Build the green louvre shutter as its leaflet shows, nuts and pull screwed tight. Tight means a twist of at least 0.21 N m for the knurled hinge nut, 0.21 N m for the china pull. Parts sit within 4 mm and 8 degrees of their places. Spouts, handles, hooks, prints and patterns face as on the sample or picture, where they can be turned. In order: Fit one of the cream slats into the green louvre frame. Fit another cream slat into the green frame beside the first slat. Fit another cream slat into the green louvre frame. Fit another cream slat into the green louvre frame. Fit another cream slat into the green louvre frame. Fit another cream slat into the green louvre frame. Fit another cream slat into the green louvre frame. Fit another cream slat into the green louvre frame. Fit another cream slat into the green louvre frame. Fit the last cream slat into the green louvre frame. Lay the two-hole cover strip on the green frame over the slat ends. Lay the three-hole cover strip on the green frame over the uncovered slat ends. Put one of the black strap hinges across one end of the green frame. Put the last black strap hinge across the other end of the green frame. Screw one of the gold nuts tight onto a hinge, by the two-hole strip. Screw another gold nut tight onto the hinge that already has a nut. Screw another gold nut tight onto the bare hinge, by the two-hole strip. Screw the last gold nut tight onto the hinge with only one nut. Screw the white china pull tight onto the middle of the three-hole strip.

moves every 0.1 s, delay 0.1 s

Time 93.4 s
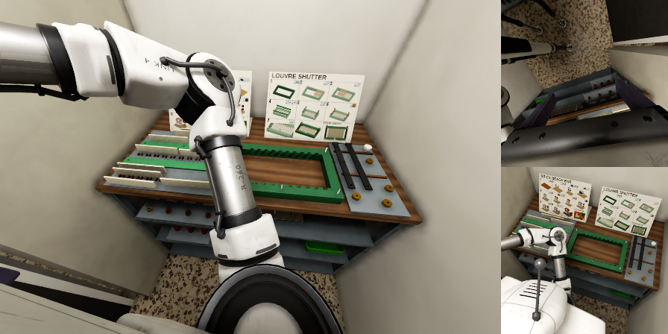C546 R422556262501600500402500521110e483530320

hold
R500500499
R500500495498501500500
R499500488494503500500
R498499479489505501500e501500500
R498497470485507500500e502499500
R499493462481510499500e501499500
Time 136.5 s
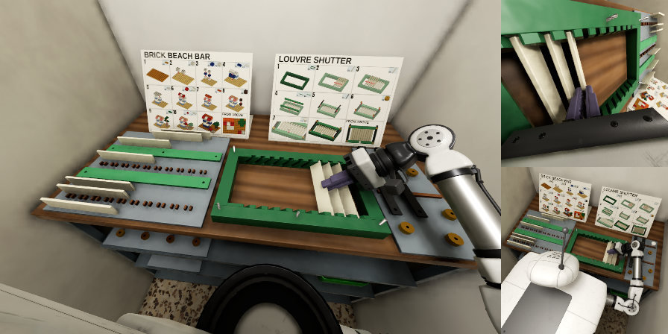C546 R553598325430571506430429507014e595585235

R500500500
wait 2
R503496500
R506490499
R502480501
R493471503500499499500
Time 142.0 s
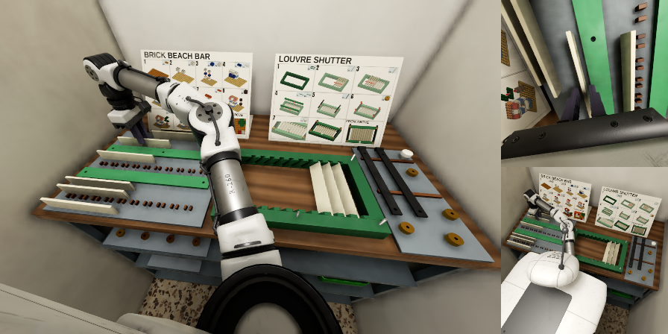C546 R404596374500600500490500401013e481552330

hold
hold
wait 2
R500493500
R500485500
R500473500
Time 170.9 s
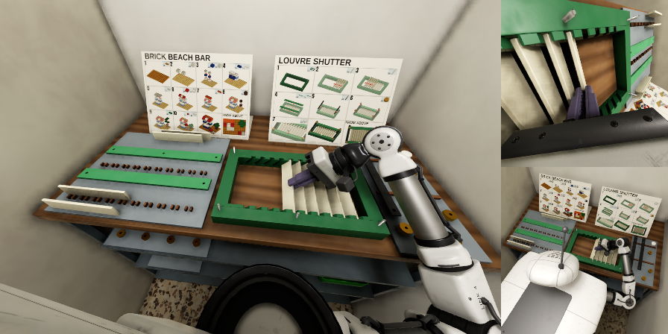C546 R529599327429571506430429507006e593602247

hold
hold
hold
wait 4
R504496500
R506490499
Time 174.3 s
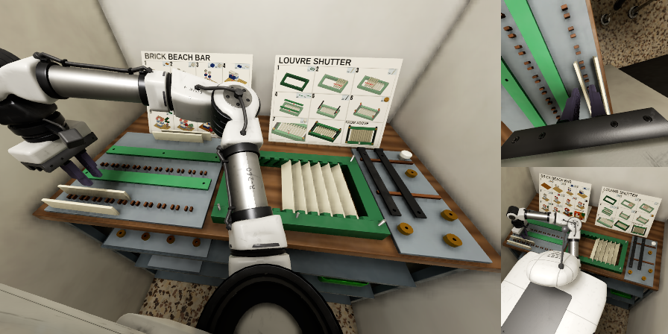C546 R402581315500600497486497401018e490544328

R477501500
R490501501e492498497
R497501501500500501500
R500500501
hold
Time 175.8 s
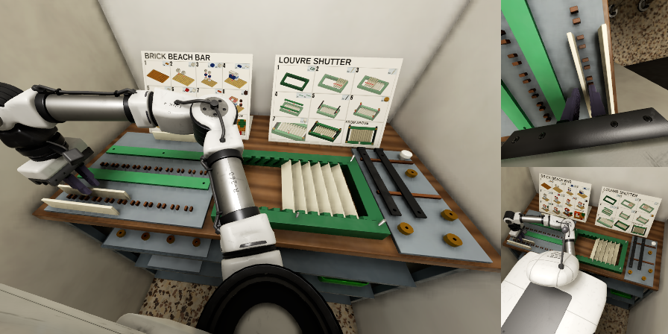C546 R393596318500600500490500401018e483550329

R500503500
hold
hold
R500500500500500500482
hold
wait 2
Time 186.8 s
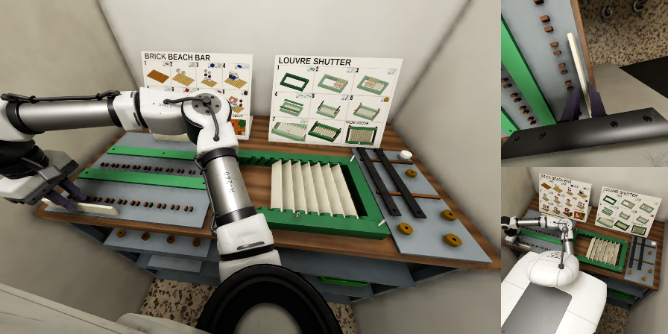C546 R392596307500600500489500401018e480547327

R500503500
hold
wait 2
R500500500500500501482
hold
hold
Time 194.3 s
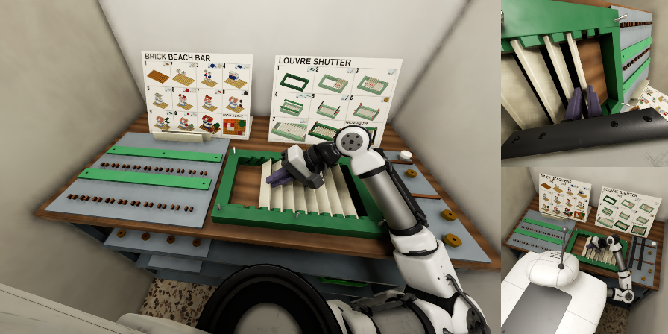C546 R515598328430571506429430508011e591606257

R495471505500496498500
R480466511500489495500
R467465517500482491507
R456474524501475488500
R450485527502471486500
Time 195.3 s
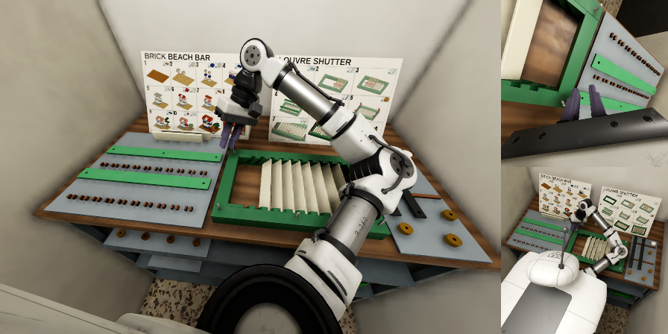C546 R480581348467591475426459447018e569567310

R448502534512470490500e432467536
R447502536513469491500e429480533
R447502536514469492500e429487527
R446503537514470493500e431491520
R446503537514471495500e433493514
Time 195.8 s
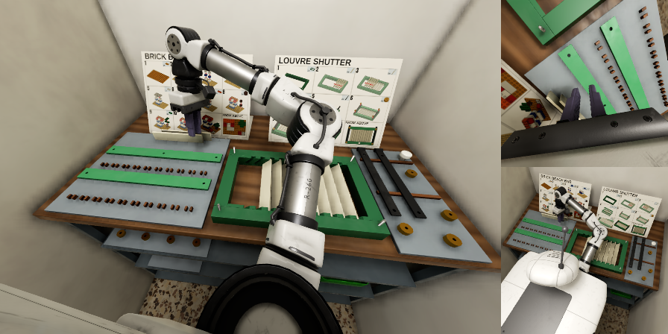C546 R450581367496599487466486407018e527551330

R450502534512477497500e440496509
R456502529509484499500e448499505
R469501522505492500500
R480502515503497500500
R492502508
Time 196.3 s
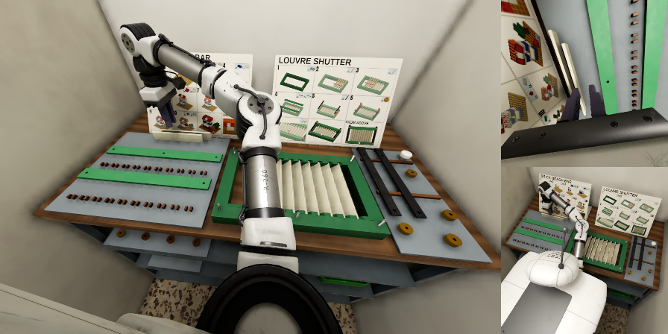C546 R430581379500600499490499400018e503549332

R498502503501500500500
hold
hold
hold
R505502501500500500495
R511504503
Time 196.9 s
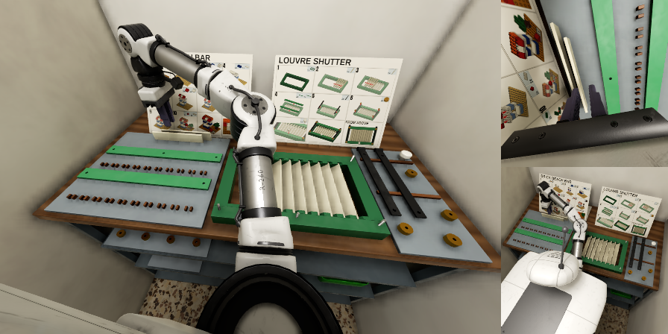C546 R430582380500600500490500400018e502550332

R521507505
R529509506
R533510506e530504500
R534510507e531503498
R534510507e530504497
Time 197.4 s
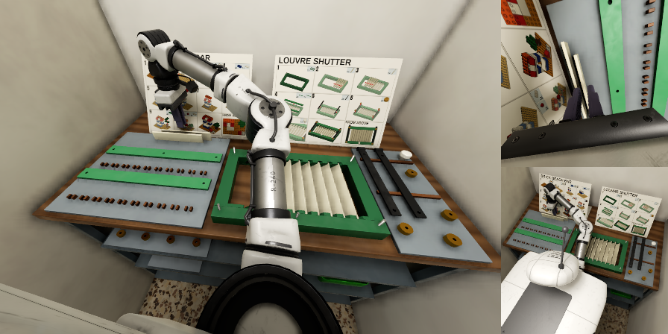C546 R440585382500600500490500400013e512552333

R533511507e528506497
R530512506
R525512505
R516511503
R508510501
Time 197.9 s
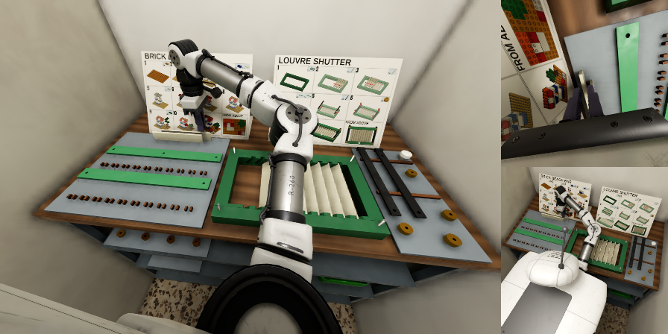C546 R457591386500600500490500400013e527555332

hold
R500503500
hold
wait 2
R500495500
R499489500
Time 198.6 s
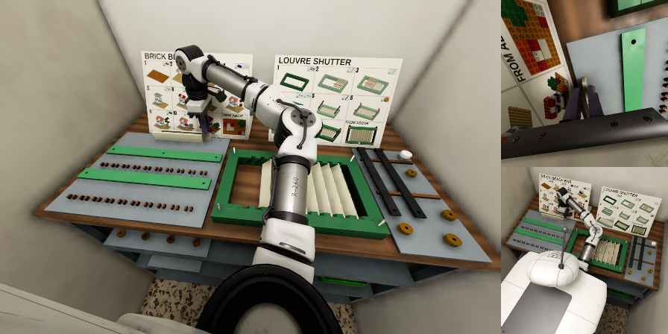C546 R458594386500600500490500400013e527556332

R495482499
R489478499
R476478498e475486501
R463481497500501500505e466486501
R458488496
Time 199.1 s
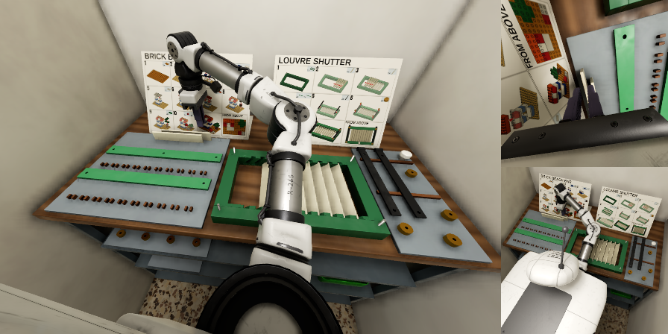C546 R451584385500600500490500400013e518551332

R463493496
R474498497
R483499498
R492500500
hold
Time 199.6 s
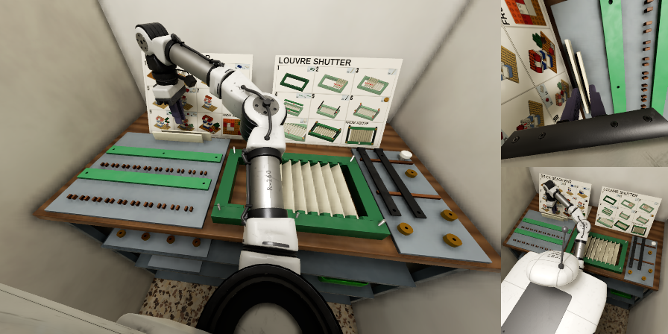C546 R437581383500600499489500401018e507550332

hold
hold
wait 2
R505502500501500500495
R511505501
R521509502
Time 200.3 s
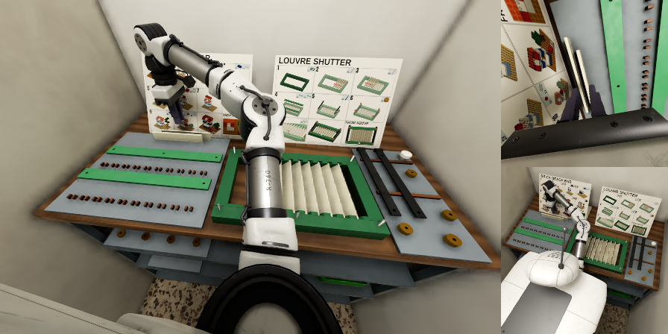C546 R439582384500600501489501401018e509551333

R528512502e528504499
R533513503e532505498
R533513503e531506497
R529514503e528508497
R525515502e523507497
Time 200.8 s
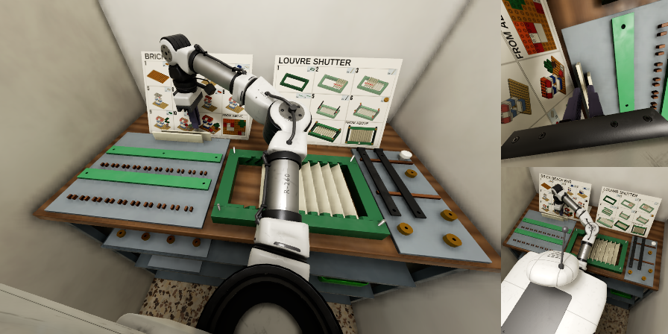C546 R452588385500600501489501401013e521553332

R516514501
R508511501500499500500
R502507500
hold
hold
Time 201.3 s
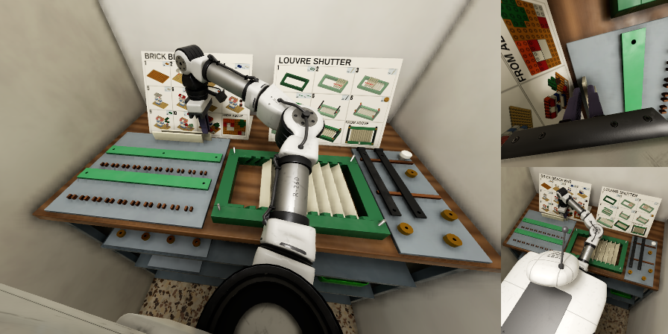C546 R458594386500600501490501400013e528556331

hold
R500495500
R499489500
R495482500
R488478499
R475477498
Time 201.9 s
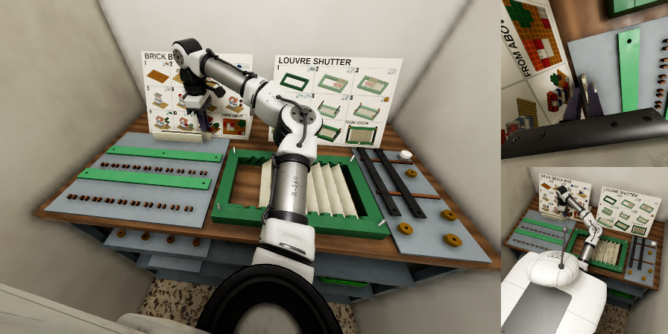C546 R456587385500600500490500400013e525553331

R463480497499501500505e464488502
R459488496e462490502
R463494496500500500500
R473498498
R483499499
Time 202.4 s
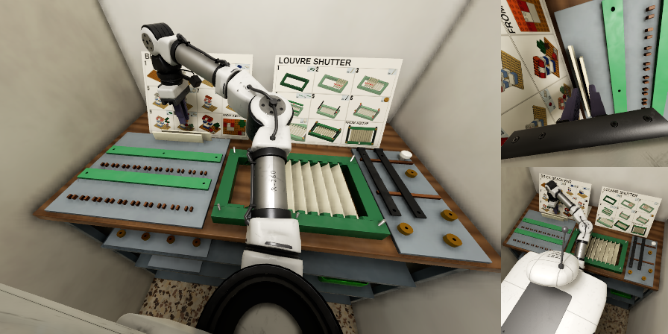C546 R439581384500600500490500401018e508550332

R492500499
hold
hold
hold
R506502501500500500495
R512505501
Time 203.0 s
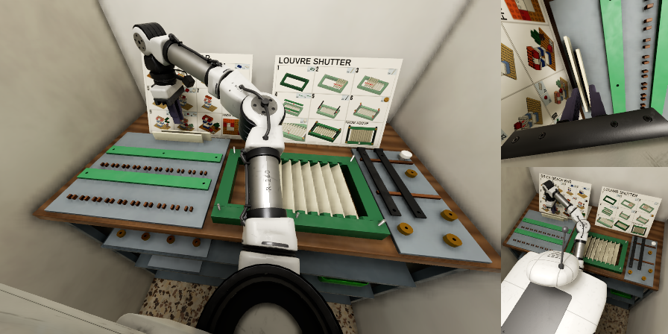C546 R437582383500600500490500401018e507550332

R521509502
R527512503
R532513504e530504498
R533514503
R530514502
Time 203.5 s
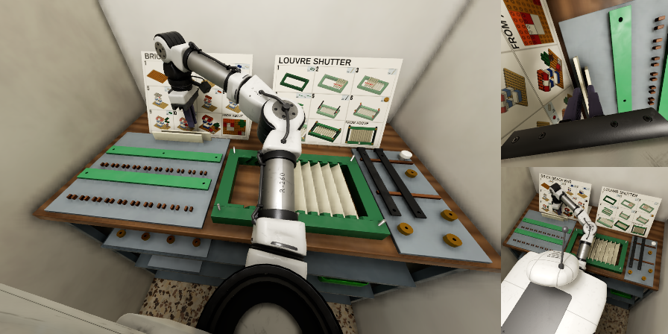C546 R449587385500600500490500401013e517552332

R525515502
R516513502
R508511501
hold
R500503500
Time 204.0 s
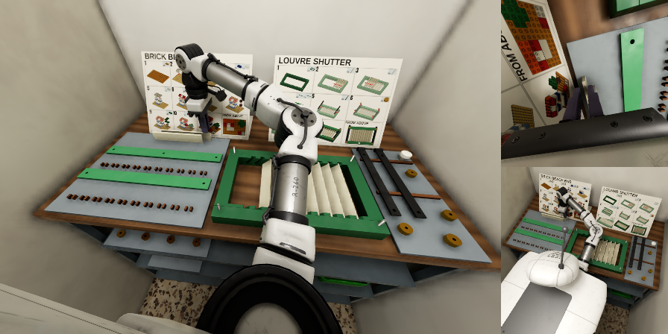C546 R458593386500600500490500401013e528556331

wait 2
R500495500
R499489500
R495482499
R488478498e486487499
R475478498e474486501
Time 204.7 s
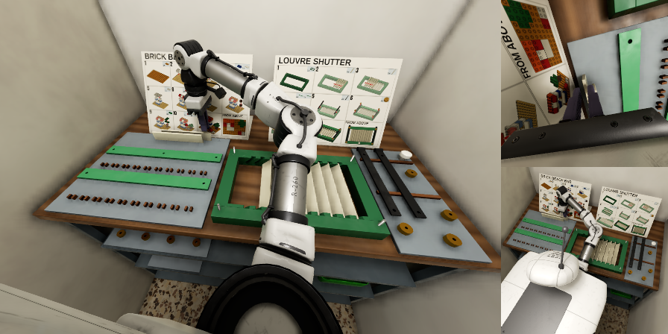C546 R457588386500600500490500401013e525553331

R464481497500500500505e466488502
R459488496e463493503
R463494496e467496502
R473498497
R483499499
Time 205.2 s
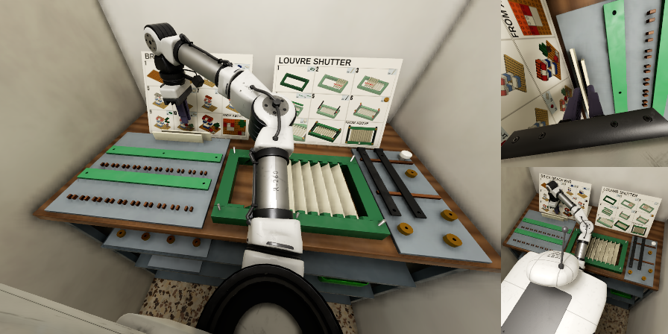C546 R440581384500600500490500401018e509550332

R493500500
R497500500
hold
R500500500
hold
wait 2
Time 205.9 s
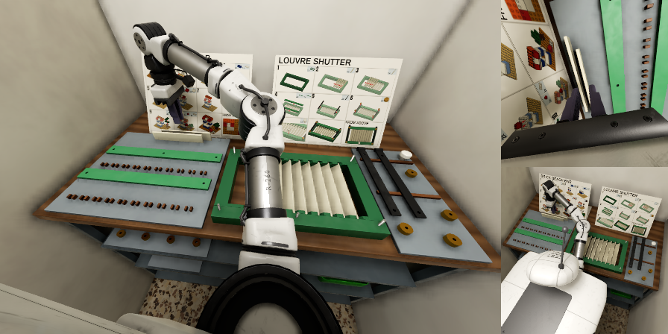C546 R437581383500600500490500401018e507550332

R505502500500500500495
R512505501
R521509502
R528512503
R532513503e531505498
R533513503e530504497
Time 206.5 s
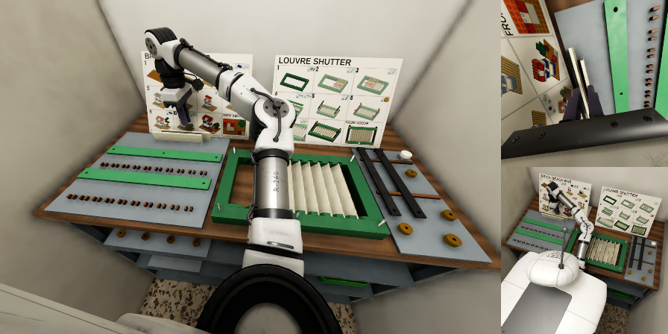C546 R444585384500600500490500401013e514552333

R530514502
R525515502
R516514502
R507511501
R502507500
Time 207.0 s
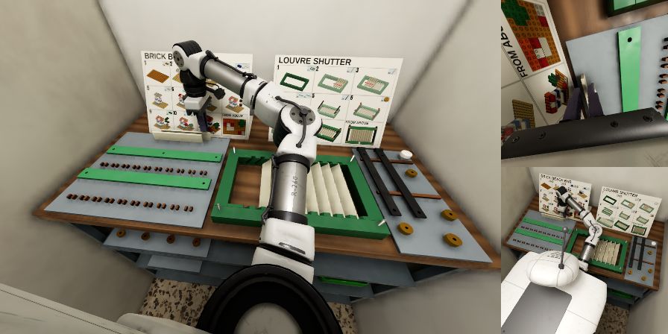C546 R458592386500600500490500401013e528556331

hold
hold
hold
R500495500
R499489500
R495482500
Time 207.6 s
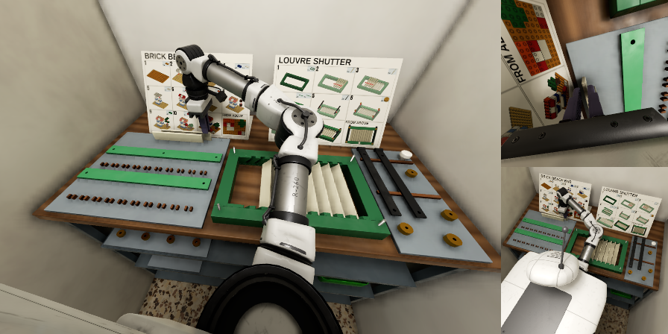C546 R458593386500600500490500401013e528556331

R488478499e485486500
R475478498e474485501
R463480496500500500505e465487502
R459488496
R463493496
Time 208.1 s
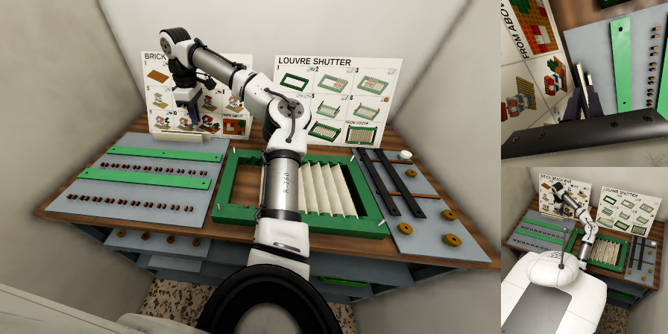C546 R449583385500600500490500401013e518550332

R473498498
R483499499
R492500499
hold
hold
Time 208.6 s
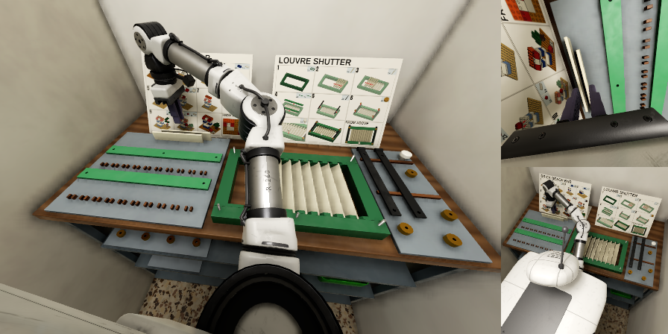C546 R437581383500600500490500401018e507550332

hold
R505503501500500500495
R512505502
R522509503
R528511503e528503499
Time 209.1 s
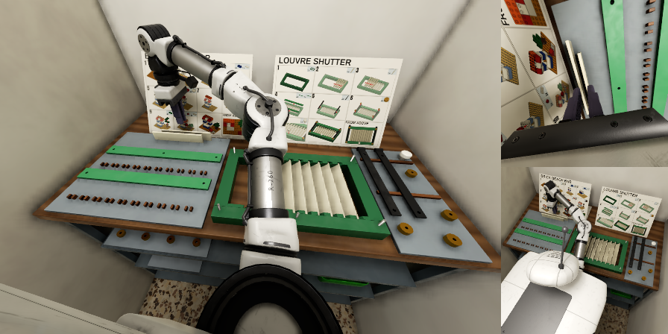C546 R441583384500600500490500401013e511551333

R532514503
R532514503
R530515503
R526514502
R516513501
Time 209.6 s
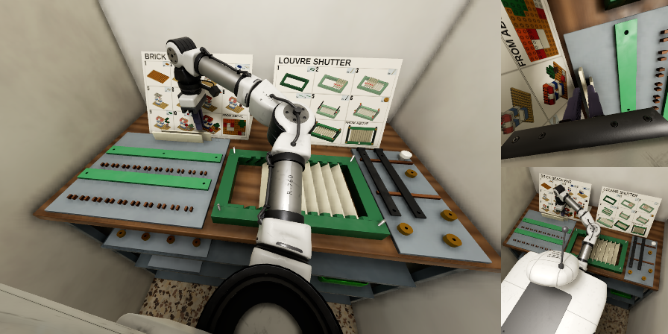C546 R456590386500600500490500401013e526555332

R507511501500499499500
R502507500
hold
R500500500
hold
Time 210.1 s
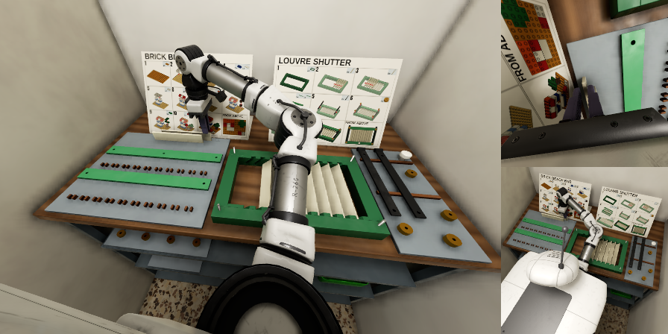C546 R458594386500600500491500400013e528557332

hold
R500495500e500494498
R499489500
R495482499
R488478499
R475478498
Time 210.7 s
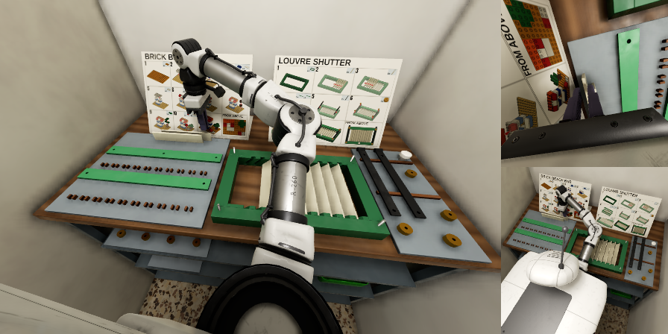C546 R457589386500600500491500400013e526554331

R463481496500501500505
R459488496e464492501
R463493497e467493500
R473498498
R483500498
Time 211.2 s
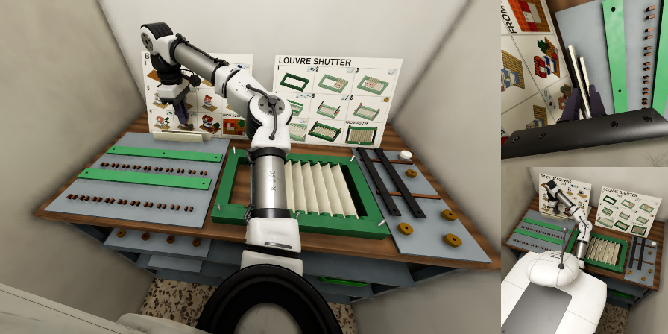C546 R440581384500600500490500401018e510550332

R492500499
hold
hold
hold
R506503501500500501495
R512505501
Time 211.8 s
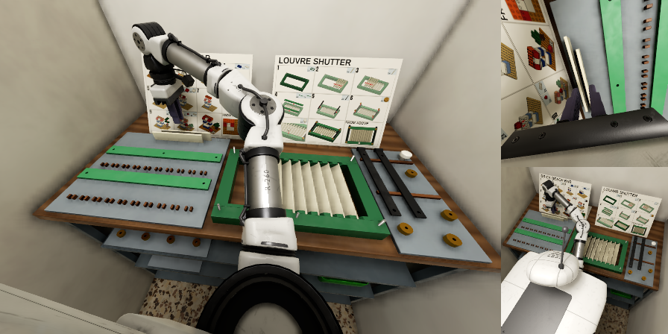C546 R436581383500600500490500401018e506549332

R521509502500500500500
R527512502
R532514503e531505498
R533514504
R530514503
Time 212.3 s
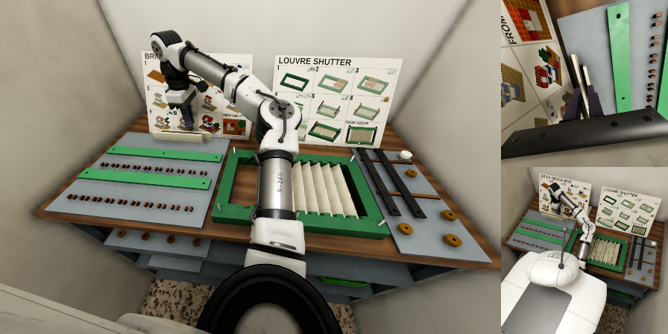C546 R449587385500600500490500401013e520552332

R525514502
R516513501500499500500
R508511501
hold
R500503500
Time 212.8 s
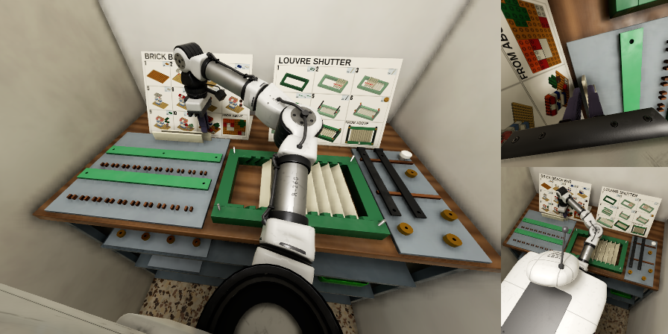C546 R458593386500600500491500400013e528556332

hold
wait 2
R500495500
R499489500
R495482500
R488478499e487486498
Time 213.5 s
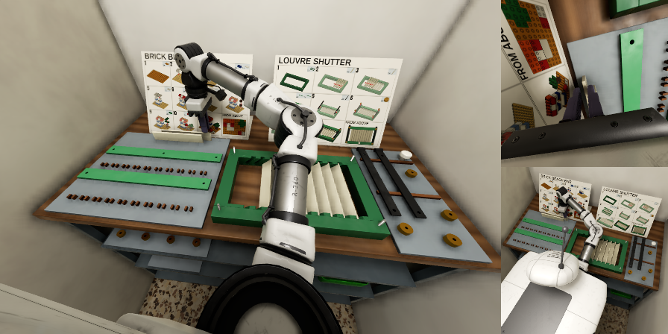C546 R458591386500600500491500400013e526555331

R475478498
R463481496500501500505
R459488496
R463493496
R474498498
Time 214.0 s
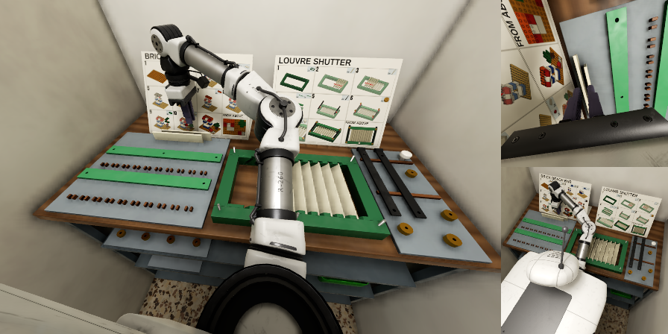C546 R443582384500600500490500401013e511550332

R483500499e486497499
R493501500
R497499499
hold
R500500500
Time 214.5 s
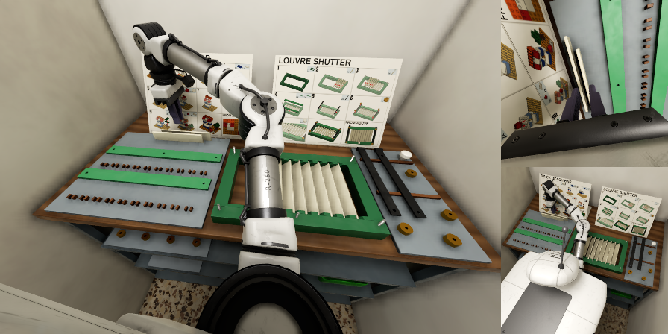C546 R436581383500600500490500401018e507549332

hold
R503501501500500500495
R508503501
R516507501
R525511502
R531513503
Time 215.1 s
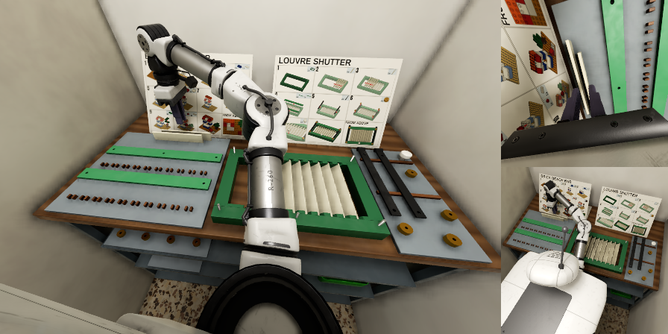C546 R441583384500600500490500401013e513551333

R533513503
R531513503e528504497
R528515503
R521515502
R512513501500499500500
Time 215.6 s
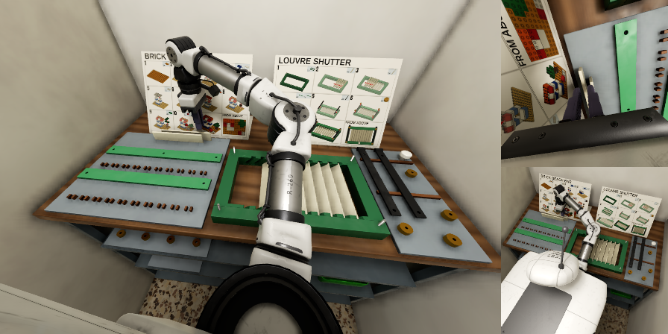C546 R455589386500600500490500401013e524554332

R504508501
R501504500
hold
R500500500
hold
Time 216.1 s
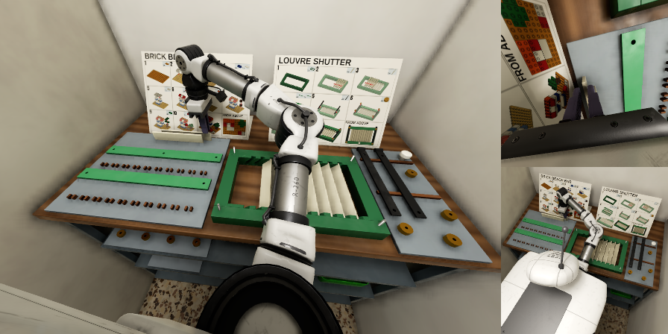C546 R458593386500600500491500400013e528556331

hold
R500495500
R499490500
R495482499
R488478499
R475477498e474486501
